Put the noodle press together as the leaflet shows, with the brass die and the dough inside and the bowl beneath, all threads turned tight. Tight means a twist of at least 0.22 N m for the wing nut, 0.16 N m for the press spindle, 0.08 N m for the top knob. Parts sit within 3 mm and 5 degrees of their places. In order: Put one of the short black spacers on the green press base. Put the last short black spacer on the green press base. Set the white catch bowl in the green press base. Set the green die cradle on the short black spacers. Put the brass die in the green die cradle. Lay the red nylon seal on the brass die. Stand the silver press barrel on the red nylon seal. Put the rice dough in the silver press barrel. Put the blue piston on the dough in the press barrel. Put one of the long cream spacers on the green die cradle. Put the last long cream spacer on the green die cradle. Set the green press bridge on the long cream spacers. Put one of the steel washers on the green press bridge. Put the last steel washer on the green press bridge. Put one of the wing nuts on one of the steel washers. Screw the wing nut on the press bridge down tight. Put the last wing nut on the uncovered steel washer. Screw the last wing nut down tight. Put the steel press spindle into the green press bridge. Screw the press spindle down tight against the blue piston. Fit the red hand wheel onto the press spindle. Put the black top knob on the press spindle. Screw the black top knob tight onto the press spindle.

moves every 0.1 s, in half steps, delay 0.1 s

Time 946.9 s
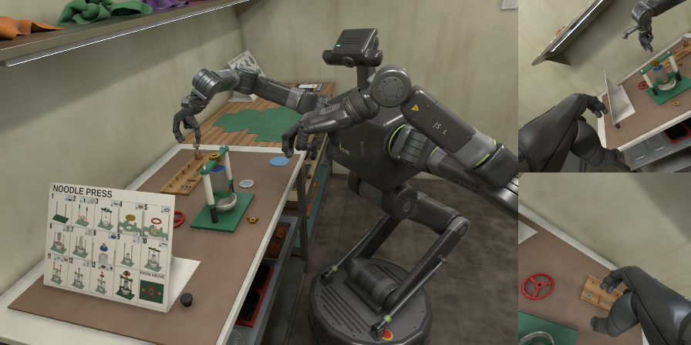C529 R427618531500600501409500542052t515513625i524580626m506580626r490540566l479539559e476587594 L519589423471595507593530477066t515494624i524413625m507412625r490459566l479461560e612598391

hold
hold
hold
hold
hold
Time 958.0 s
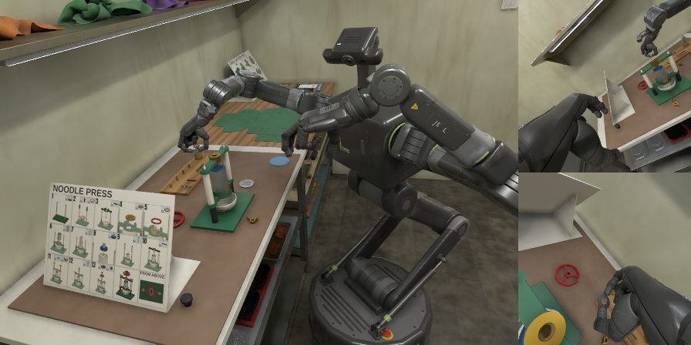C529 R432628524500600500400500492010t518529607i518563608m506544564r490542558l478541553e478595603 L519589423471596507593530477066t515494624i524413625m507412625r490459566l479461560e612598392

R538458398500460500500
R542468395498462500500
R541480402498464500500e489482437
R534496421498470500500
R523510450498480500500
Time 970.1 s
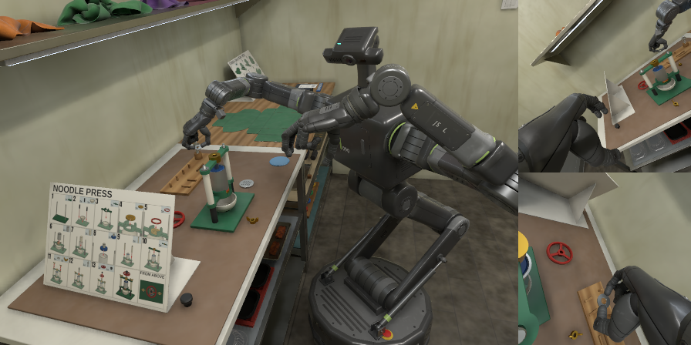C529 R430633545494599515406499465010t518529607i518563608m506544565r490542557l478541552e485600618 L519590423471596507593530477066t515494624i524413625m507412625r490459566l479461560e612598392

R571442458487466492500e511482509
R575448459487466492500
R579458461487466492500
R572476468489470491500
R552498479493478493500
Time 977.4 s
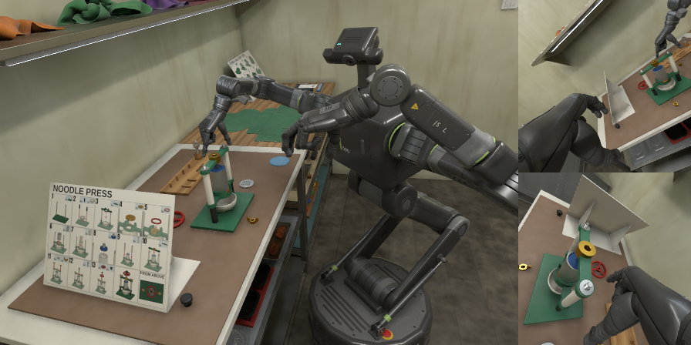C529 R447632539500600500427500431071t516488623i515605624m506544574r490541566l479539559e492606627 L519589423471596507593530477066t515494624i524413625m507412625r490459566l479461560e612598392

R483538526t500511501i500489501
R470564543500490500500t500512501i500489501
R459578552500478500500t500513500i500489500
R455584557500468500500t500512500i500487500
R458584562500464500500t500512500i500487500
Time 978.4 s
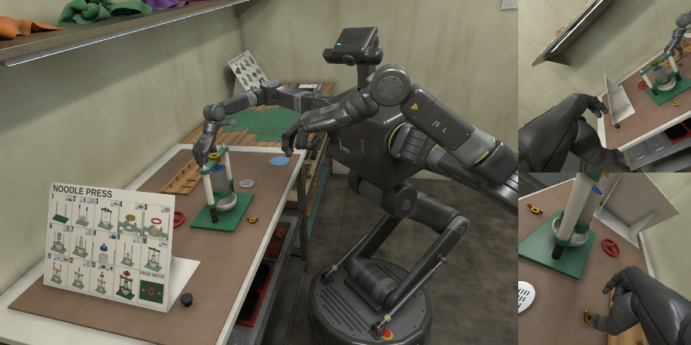C529 R433666563500600500451500413024t515519624i515573625m506544574r490541566l479539559e501615636 L518589423471596507593530477066t515494624i524413625m507412625r490459566l479461560e612598392

R500522512i500498500r500499500
Rt500501500i500499500
Rt500507499i500495499m500500499r500500499l500500499
Rt500501500i500499500m500500501r499500500l500500501
Rt500501500i500501500m500500501l500500501
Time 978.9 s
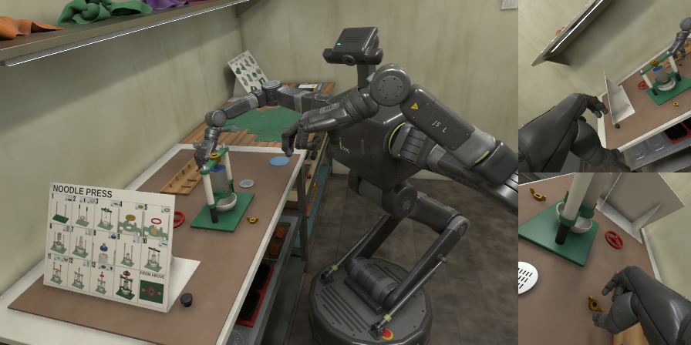C529 R432672567500600500452500412019t515523624i515569625m506544574r490540566l479539559e503616637 L519589423471596507593530477066t515494624i524413625m507412625r490459566l479461560e612598392

Rt500498500r500500501
R502506500
R502520498
R502532498
R500534498
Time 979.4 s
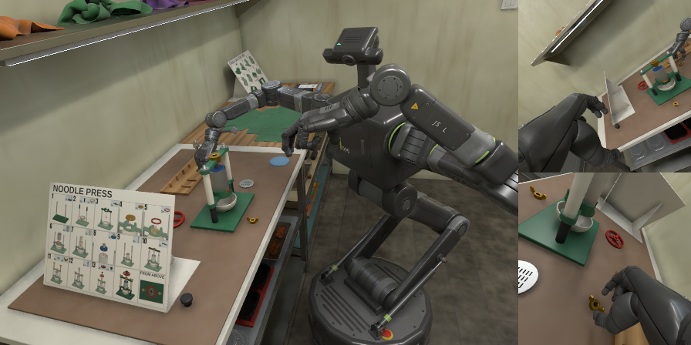C529 R432674567500600500452500412019t515523624i515570625m506544575r490540566l479539560e502616637 L519589423471596507593530477066t515494624i524413625m507412625r490459566l479461560e612598392

R500524500
R502510500
hold
hold
Rt500505500i500496500
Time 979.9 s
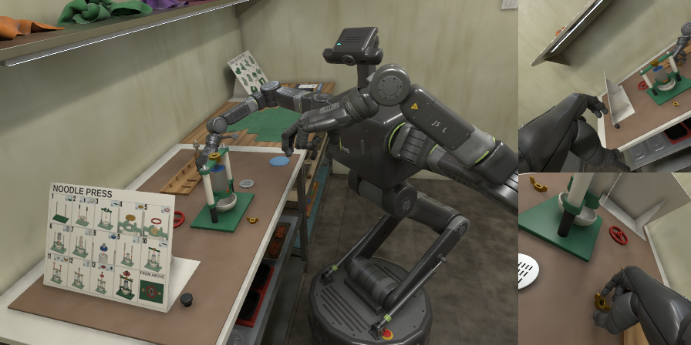C529 R432680567500600500452500412019t515523624i515570625m506544575r490540566l479539560e502617636 L519589423471596507593530477066t515494624i524413625m507412625r490459566l479461560e612598392

hold
Ri500495500
Rt500503500i500495500
Rt500503500i500495500
Rt500503500i500495500
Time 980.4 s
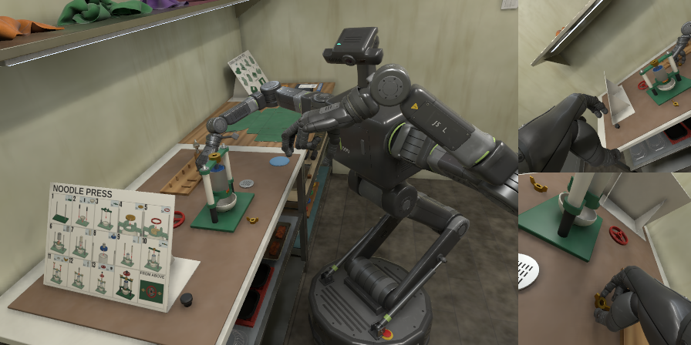C529 R432680567500600500452500412012t515528624i515566626m506544575r490540566l479539560e502617636 L519589423471596507593530477066t515494624i524413625m507412625r490459566l479461560e612598392

Rt500503500i501494500
Rt500503500i501494500
Rt500501500i500497499
Rt500505499i501493498m500500499r500500499l500500499
Rt501509497i502490496m500500497r500500497l501500497
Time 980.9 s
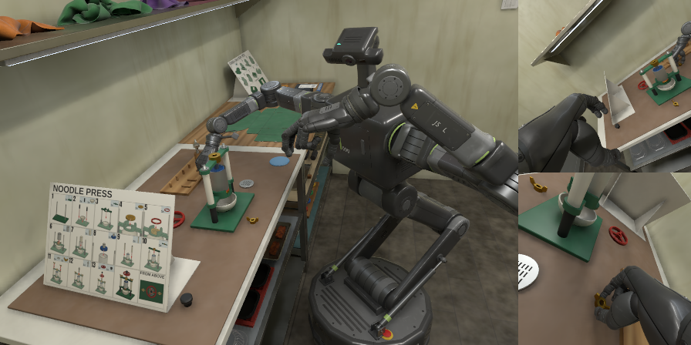C529 R432679567500600500452500412008t515530624i515562626m506544575r490540566l479539560e502617636 L519589423471596507593530477066t515494624i524413625m507412625r490459566l479461560e612598392

Rt501511497i502488496
Rm500500497r500500497l501501497
Rt501512497m500500497r500500497l501500497
Rm500500497r500500497
Rm500500497r500500497l500500498
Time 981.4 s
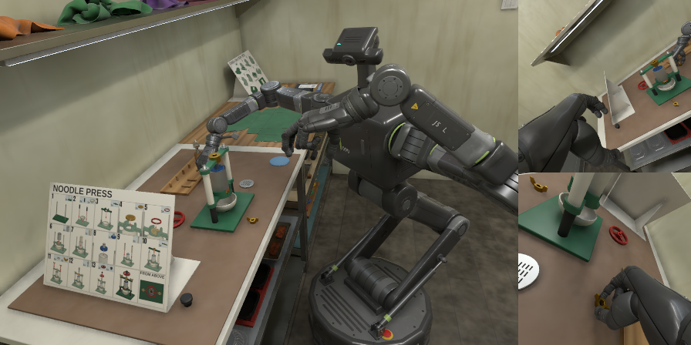C529 R432680567500600500452500412006t515531624i516561625m507544571r490540562l479540556e502617636 L519589423471596507593530477066t515494624i524413625m507412625r490459566l479461560e612598392

hold
R500496500m500500497r500501497l500500498
R501478496500496500500
R502454486498488500500m500500497l500501498
R503432461498476500500m500500497r499501498
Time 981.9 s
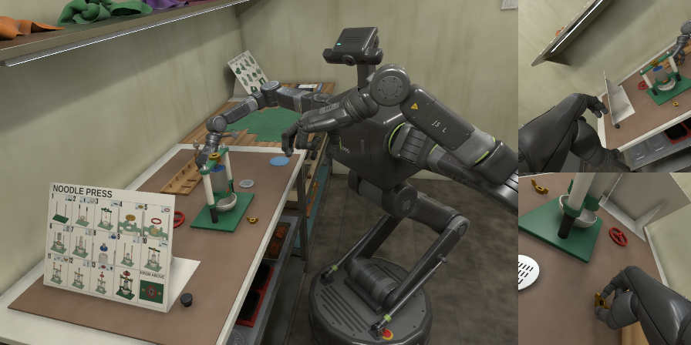C529 R432677566500600500453500412006t515531624i516561625m507544566r491541558l479540553e502617636 L518589423471596507593530477066t515494624i524413625m507412625r490459566l479461560e612598392

R504420439500468500500e460482471
R504416423502462500500e448474457
R503414419500460500500m500501499r500502499l500501499e445470449
R501418419500460498500
R499414419500460500500
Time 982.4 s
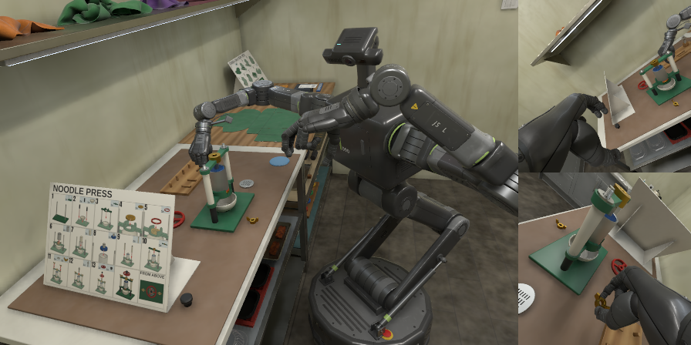C529 R433657549500600500483500402007t515531624i516561625m507545563r490542556l478541551e492612628 L518590423471596507593530477066t515494624i524413625m507412625r490459566l479461560e612598392

R501416419500460500500
R503416419500460500500
R503416419500460500500
R505418419500460500500e457456405
R509420416500460500500
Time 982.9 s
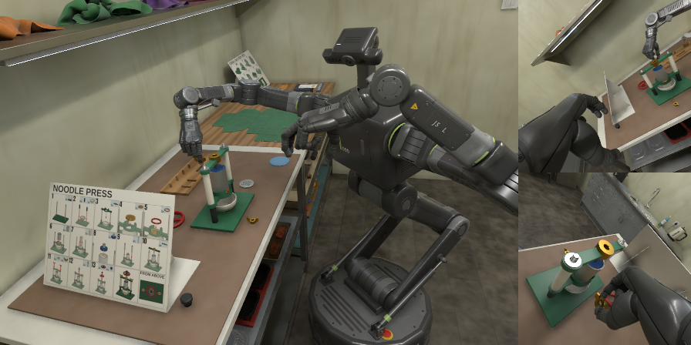C529 R433636528500600500519500402007t515531624i516561625m507545563r490543556l478542551e478604608 L518590423471596507593530477066t515494624i524413625m507412625r490459566l479461560e612598392

R514422413500460500500
R522430412500458500500
R526436412500460500500
R536448408500460500500e495466388
R542462411500462500500
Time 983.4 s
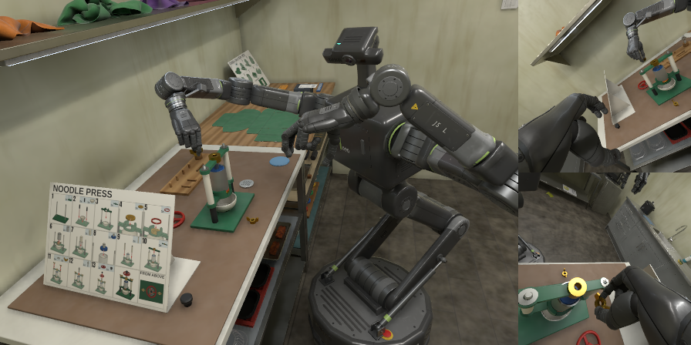C529 R438618505500600500553500415007t515531624i516561625m507545563r490543556l478542551e471594580 L518590423471596507593530477066t515494624i524413625m507412625r490459566l479461560e612598392

R537490434500472500500
R525512460498482500500
R510516486498490500500
R504504499
R502498502500500500500
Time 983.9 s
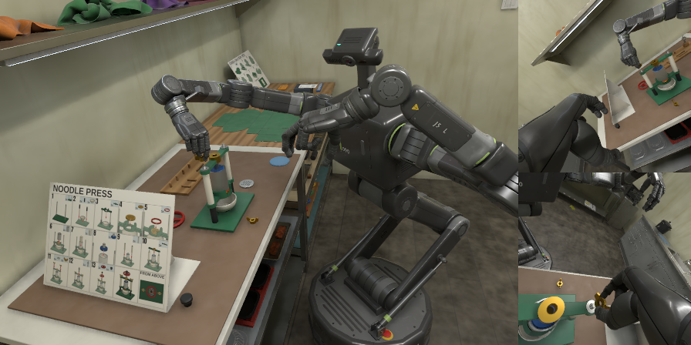C529 R444617492500600500569500427007t515531624i516561625m507545563r490543556l478542551e471592564 L519590423471595507593530477066t515494624i524413625m507412625r490459566l479461560e612598392

hold
hold
R501500504
R501506504
R501510504
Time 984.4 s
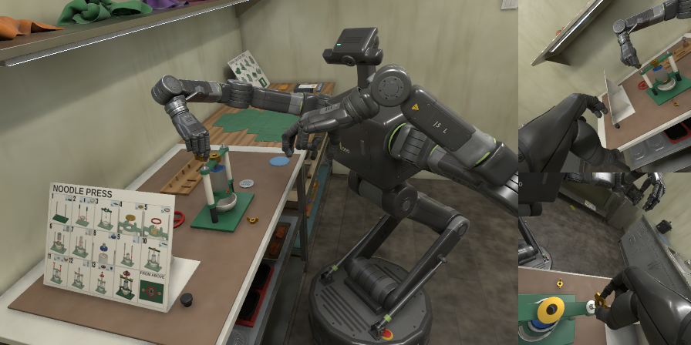C529 R444617492500600500568500427007t515531624i516561625m507545563r490543556l478542551e471592564 L519590423471595507593530477066t515494624i524413625m507412625r490459566l479461560e612598392

R500510502
R500510502
R500510502502500500500
R501510504
R503508504
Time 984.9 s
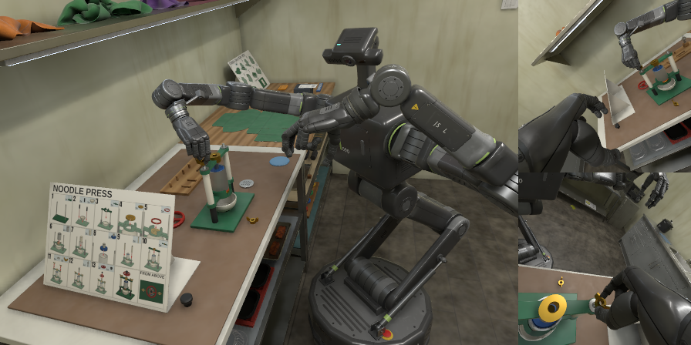C529 R444620492500600501568500427007t515531624i516561625m507545563r490543556l478542551e470594564 L519590423471595507593530477066t515494624i524413625m507412625r490459566l479461560e612598392

R503510504
R500510502
R500510502
hold
hold
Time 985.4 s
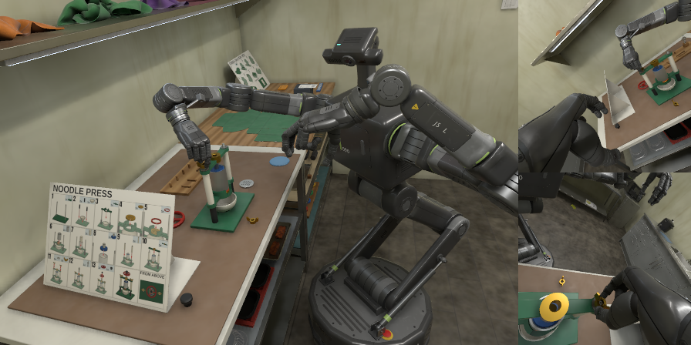C529 R444623492500600501568500427007t516531624i516561625m507545563r490543556l478542551e470595565 L519590423471595507593530477066t515494624i524413625m507412625r490459566l479461560e612598392

Rt501511497i501490497
R500494502498500500500t501505499i501495499
R498488502t500499500i501500500
Ri500501500
R496492503t499498500i499501500
R494496503t499498500i499501500
R492498503t500496500i500503500
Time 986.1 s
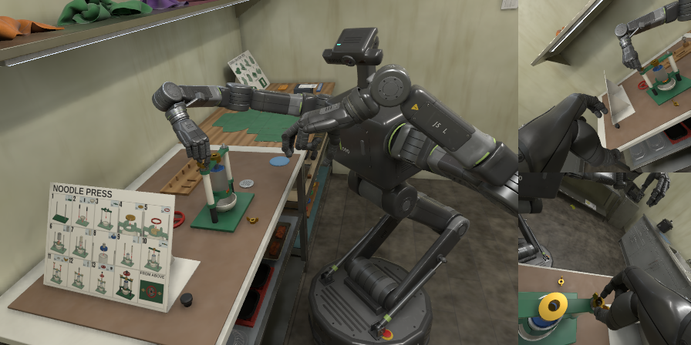C529 R444622492500600500568500427009t516530624i516563626m507545563r490543556l478542551e470595565 L519590423471595507593530477066t515494624i524413625m507412625r490459566l479461560e612598392

R488498504t500491500i500509499m500500503r500499502l500499501
R486500504t500491500i500512499m500499507r500498506l501498505
R491498505r500499505l500499504
R497498505i500503500m499500506r500499503l500499503
Ri500499500m499499505r500498504l501498503
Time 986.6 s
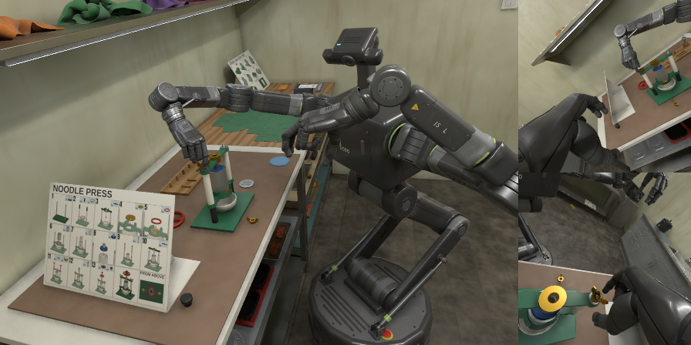C529 R441622493500600500568500427025t515520624i515576625m507544569r490541560l478540555e470595562 L519590423471595507593530477066t515494624i524413625m507412625r490459566l479461560e612598392

Rl501498503
hold
Rr500500502l500500501
Rl500501501
Rr500501501
Rr500501501l500501501
hold
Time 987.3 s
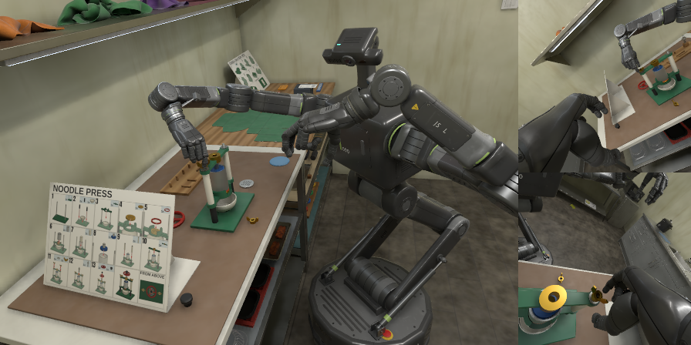C529 R440622493500600500568500427025t515519624i515575625m506543574r490540566l479539559e470595562 L519590423471595507593530477066t515494624i524413625m507412625r490459566l479461560e612598392

hold
R485498506500504500500t500499500
R469498512500508500500
R470500528500508500500e502494502
R482500543500508500500
R503498552500510502500i500499500
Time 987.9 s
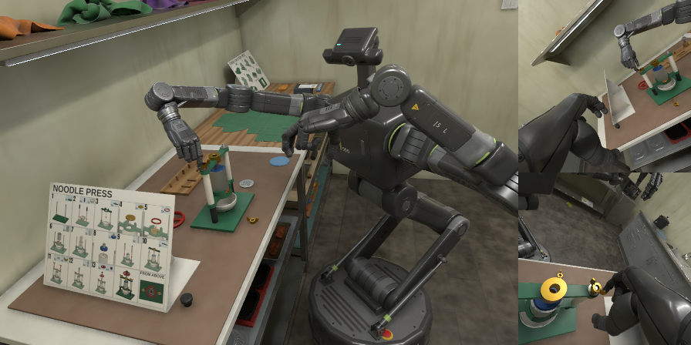C529 R436622495501600500565500424026t515518624i515576625m506543574r490540566l478539559e471594561 L519590422471595507593530477066t515494624i524413625m507412625r490459566l479461560e612598392

R525500549500512502500i500497500
R545498530500510500500i502496500
R557500506500508498500
R547498477500508498500i502498500
R529500460500508500500e501496490
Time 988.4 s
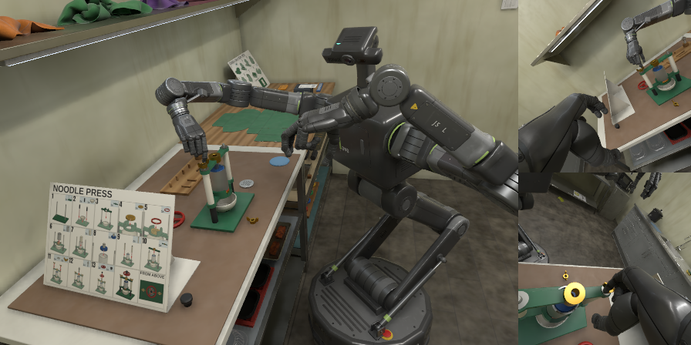C529 R441622503500600500558500418025t515518624i515574625m506543573r490540566l478539559e470595578 L518589423471596507593530477066t515494624i524413625m507412625r490459566l479461560e612598392

R500500454500508500500e499492466
R474500461500510500500i499504501e498492454
R460500485500510500500
R455500510500510502500i498504501
R469500537500510500500
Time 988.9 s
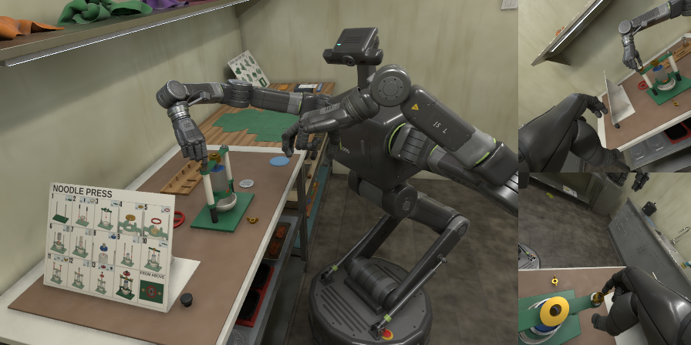C529 R441622494500600500551500414026t515518624i516575626m506543574r490540566l478539559e470594571 L519590422471595507593530477066t515494624i524413625m507412625r490459566l479461560e612598392

R487498550498510500500i499499499
R513498551498512500500
R534498542500512502500i500495499
R551498517502510500500i502494500e512494555
R560496494500506500500i502496500
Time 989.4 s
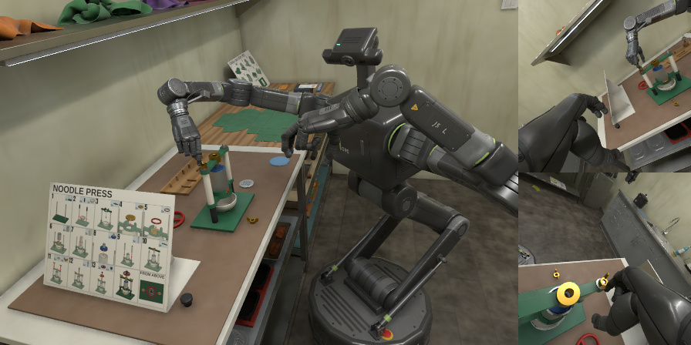C529 R438623503500600500541500409027t515518624i513578625m506543574r490540566l478539559e471595582 L518590423471596507593530477066t515494624i524413625m507412625r490459566l479461560e612598392

R542496468500506500500
R520500453500508500500m500501501
R490502455500510498500i500503500
R467502468500510498500i500504501
R457500496500510500500i499504501
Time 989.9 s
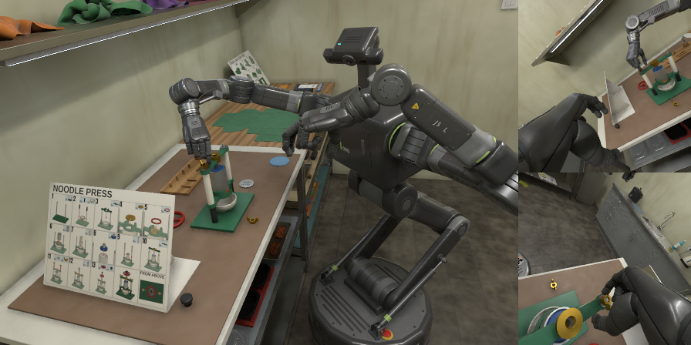C529 R445622496500600500534500406024t515518624i516572625m506543574r490540566l478539559e471594582 L519589423471595507593530477066t515494624i524413625m507412625r490459566l479461560e612598392

R458498520500510502500i499504501
R476498544500510502500i499502500
R499498553500510500500e509498551
R525498547500510500500i499497499e514496561
R543498530500510500500i500495499e516496556
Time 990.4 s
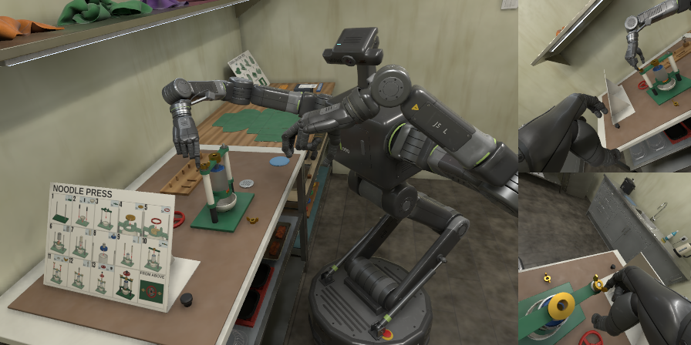C529 R438623501500600500526500403029t515518624i515581626m506544574r490540566l478539559e471594584 L519590422471595507593530477066t515494624i524413625m507412625r490459566l479461560e612598392

R553498505500508500500i501493499
R556498480500508500500i502496500
R535498461500508500500
R512500452502508498500
R482502458500508498500
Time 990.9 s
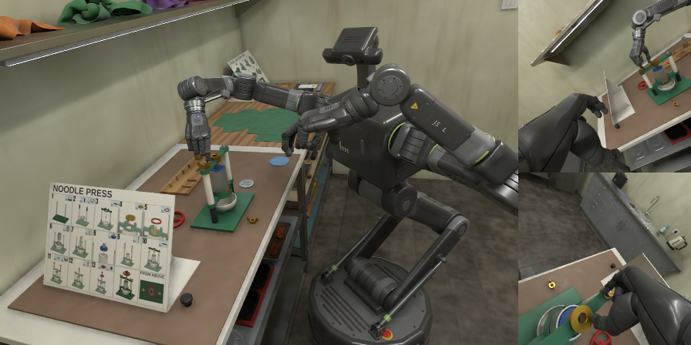C529 R447623501499600500516500401025t515518624i515572625m506543574r490540566l478539559e474593591 L519589423471595507593530477066t515494624i524413625m507412625r490459566l479461560e612598392

R462502475500510500500i500504501
R456500504500510502500i499504501
R462498529500510502500i499505501e504500512
R484498549500510500500i499502500e509498535
R509498551500510500500i499499500e515498552
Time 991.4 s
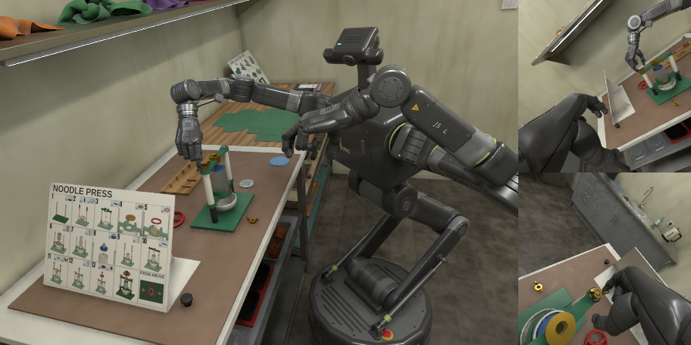C529 R439623497500600500508500400027t515518624i516577626m506544574r490540566l478539559e472593586 L519590422471595507593530477066t515494624i524413625m507412625r490459566l479461560e612598392

R534498540500510500500
R549496521500510500500i500494499
R553498493500510500500i501493499
R550498467500508500500i502495499
R526498452500508498500
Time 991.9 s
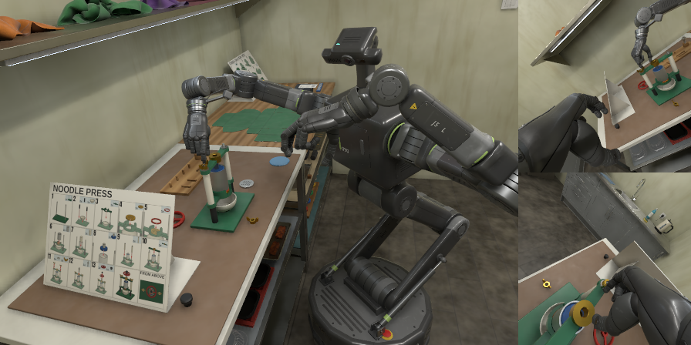C529 R445623504499600500498500400028t511517624i514576625m506544574r490540566l478539559e476592597 L518589423471596507593530477066t515494624i524413625m507412625r490459566l479461560e612598392

R507500449500508498500t510503501i501501501
R487500463500508498500t512503501i500507502
R471502482500508500500t503501500i499515503e495496476
R471504492500506500500t499500500i498521504e498494486
Ri498517502e499498494
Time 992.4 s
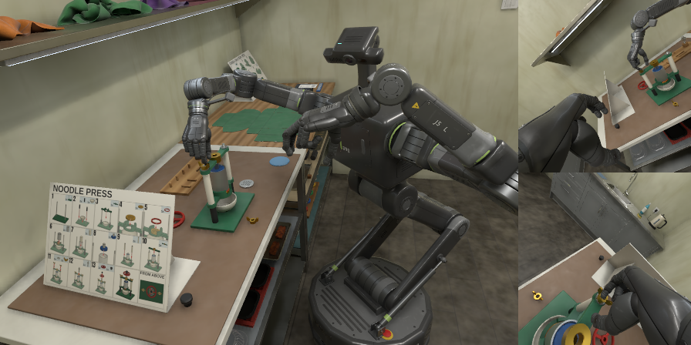C529 R445622496500600499490499401021t517519625i516566624m506544574r490540566l478539559e474590590 L519589423471595507593530477066t515494624i524413625m507412625r490459566l479461560e612598392

hold
Ri500499500
Ri500494500
hold
hold
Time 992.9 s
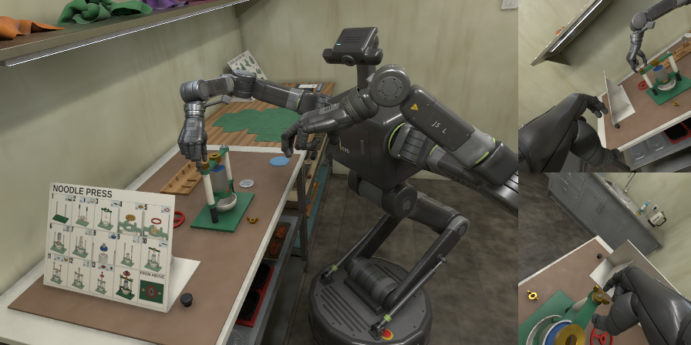C529 R443624495500600500489500401028t515518625i515578626m506544574r490540566l478539559e474590589 L518590423471596507593530477066t515494624i524413625m507412625r490459566l479461560e612598392

R502498502
hold
R502496502
hold
hold
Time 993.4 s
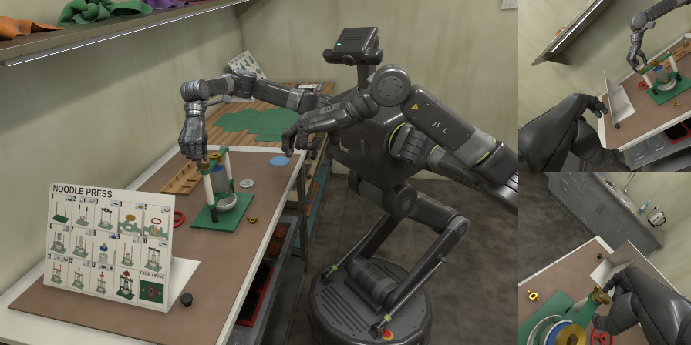C529 R443623496500600500489500401027t515518625i515576626m506544574r490540566l478539559e474590589 L519590423471595507593530477066t515494624i524413625m507412625r490459566l479461560e612598392

hold
R504498497t500505500i500492500
R505498493t500511500
R507498491i500492499
R507498491t500505500i500497499
R505498493t500501499i500494499
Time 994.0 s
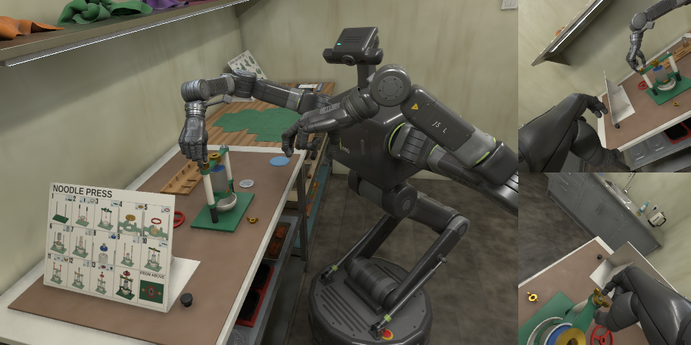C529 R444623494500600500489500401015t515527625i515569626m506544574r490540566l478539559e474589589 L519590423471595507593530477066t515494624i524413625m507412625r490459566l479461560e612598392

R503498495t500502499i500493499m500500498r500500498l501500498
R502498498t500501500i500499500m501500500r499500500l501500500
Rt500501500i500499500m500500501r499500500
Rt500503500i500498500m500500499r500500499l500500499
Rm500500497r500500497l500500498
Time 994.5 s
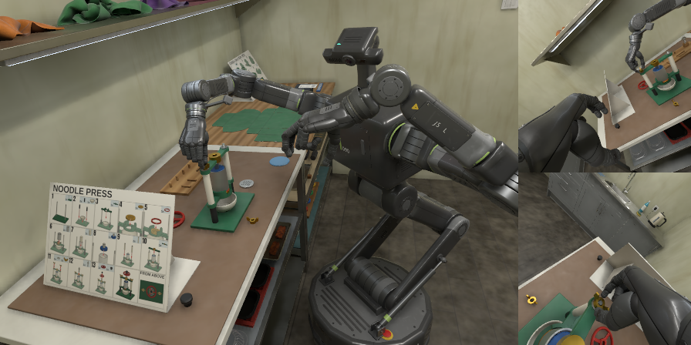C529 R444623493500600500489500401010t515529624i515565625m507544574r490540566l479539559e474589587 L519590423471595507593530477066t515494624i524413625m507412625r490459566l479461560e612598392

Rt500499500i500501500m500500501r500500501l500500501
Rm500500502r500500502
hold
hold
hold
R500498502500516500500t500499500i500501500
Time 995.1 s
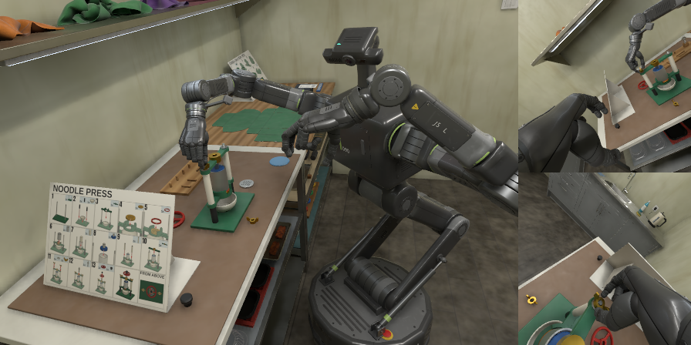C529 R444623493500600500489500401010t515529624i515565625m506544574r490540566l479539560e474589587 L519590423471595507593530477066t515494624i524413625m507412625r490459566l479461560e612598392

R500498502500546500500
R500498502500562502500
R502496502500556502500e517464506
R502498502500546500500
R500498502500542500500
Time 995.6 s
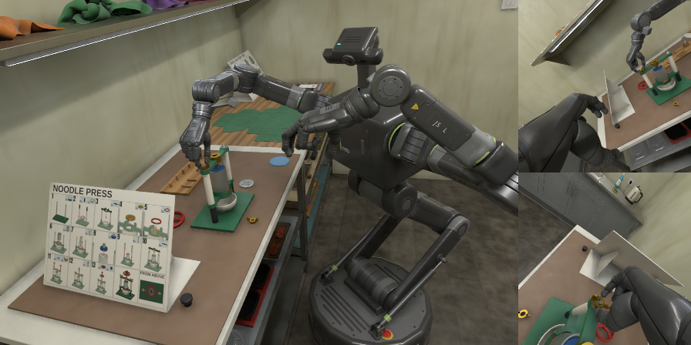C529 R444623493500600500455500411011t515528624i516565625m506544574r490540566l479539560e476584589 L519590423471595507593530477066t515494624i524413625m507412625r490459566l479461560e612598392

R500498502500540500500
R502496502500538500500e513470488
R502496502500538500500
R502498502500538502500
R500498502500540502500
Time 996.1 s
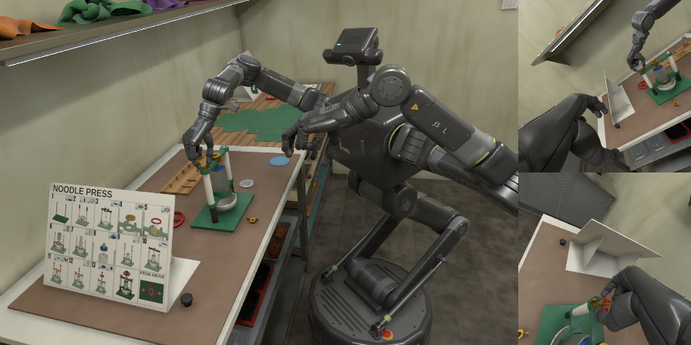C529 R444623493500600500426500432011t515528624i516565625m506544574r490540566l479539560e479577587 L519590423471596507593530477066t515494624i524413625m507412625r490459566l479461560e612598392

R500498502500540500500
R502498502500538500500
R502498502500538500500e510476470
R500498502500538500500
R500496502500538500500
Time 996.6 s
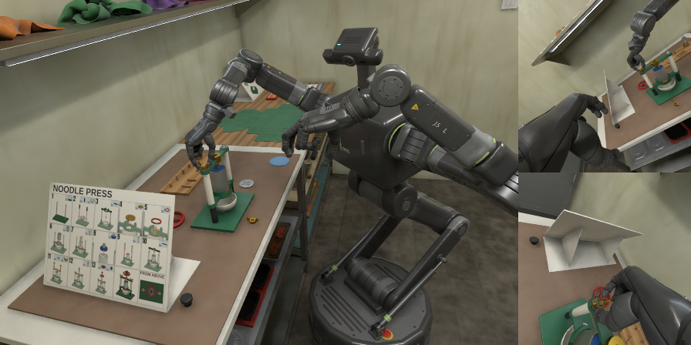C529 R444623493500600500407500462011t515528624i516565625m506544574r490540566l479539560e481571581 L519590423471596507593530477066t515494624i524413625m507412625r490459566l479461560e612598392

R501498504500538500500
R502498502500538500500
R502498502500538500500
R501498504500538500500e511482460
R501498504500538500500
